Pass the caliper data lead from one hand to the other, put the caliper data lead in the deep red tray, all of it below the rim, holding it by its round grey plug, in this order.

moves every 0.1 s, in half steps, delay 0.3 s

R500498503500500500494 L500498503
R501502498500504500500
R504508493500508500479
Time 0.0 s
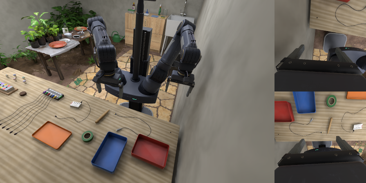C542 R472620376500600500404500529110e446557450 L565623388500600500404500529110e579557465

R509522481500516500500
R514536469500526500481
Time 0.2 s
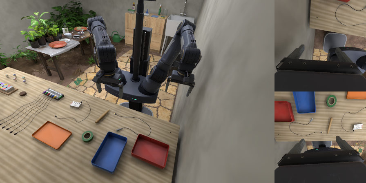C542 R472620376500600500405500530105e446557450 L565623388500600500404500529110e579557465

R517548465500534500500
R517554465498536499479
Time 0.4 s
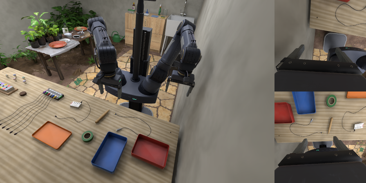C542 R473622374500600500406500535089e448558448 L565623388500600500404500529110e579557465

R518560468497538500500
R515564471499536502480
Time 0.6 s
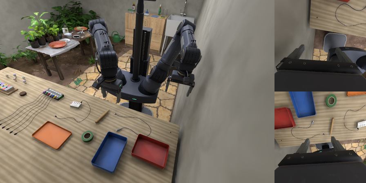C542 R474627370500600501411500545072e450560444 L565623388500600500404500529110e579557465

R515568473500536500500
R511574475498538499490
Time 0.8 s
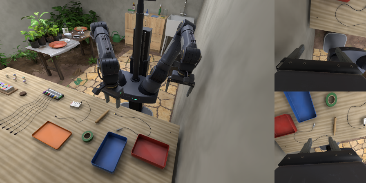C542 R476634366500600500418500557054e453562440 L565623388500600500404500529110e579557465

R508576478498538499500
R507582483500538500500
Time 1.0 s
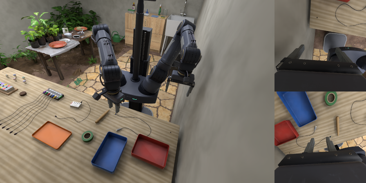C542 R478641363500600501426499567038e456565436 L565623388500600500404500529110e579557465

R506582487500534500500
R505576491497530500500
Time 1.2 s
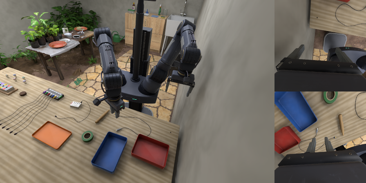C542 R479649361500600500436500577030e458567433 L565623388500600500404500529110e579557465

R501558496497524500500
R501538498500516500500
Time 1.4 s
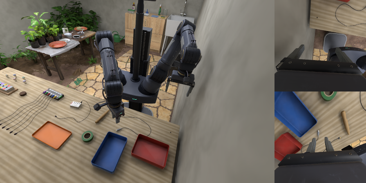C542 R480657359500600501446499584030e461570429 L565623388500600500404500529110e579557465

R500520500500510500500
hold
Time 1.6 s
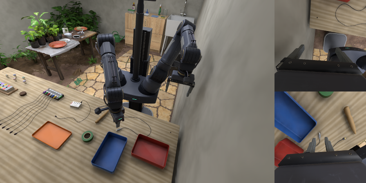C542 R480664358500600500454500589030e462572427 L565623388500600500404500529110e579557465

hold
hold
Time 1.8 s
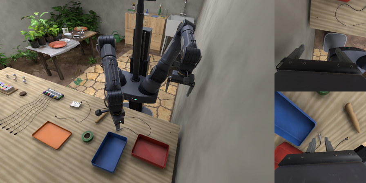C542 R480667358500600500458499591030e463573426 L565623388500600500404500529110e579557465

hold
hold
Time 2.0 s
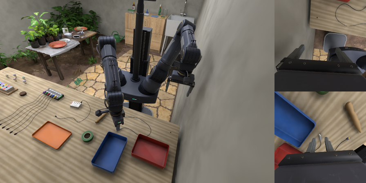C542 R480667358499600500458500591030e463573426 L565623388500600500404500529110e579557465

R497498503
hold
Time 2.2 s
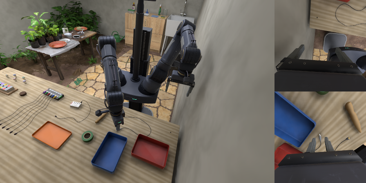C542 R480667358499600500458500591030e463573426 L565623388500600500404500529110e579557465

hold
hold
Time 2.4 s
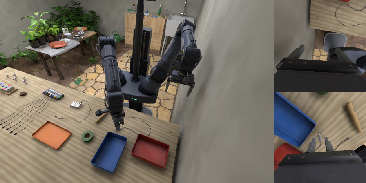C542 R480667358499600500458500591030e463573426 L565623388500600500404500529110e579557465

R499514502498500499490
R497532500
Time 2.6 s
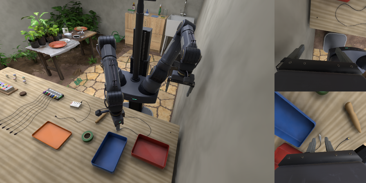C542 R480667358499600500458500591030e463573426 L565623388500600500404500529110e579557465

R496546502
R497548500
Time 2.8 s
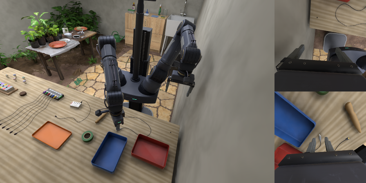C542 R480668358500600500458500591030e463573426 L565623388500600500404500529110e579557465

R499538502
R499524502
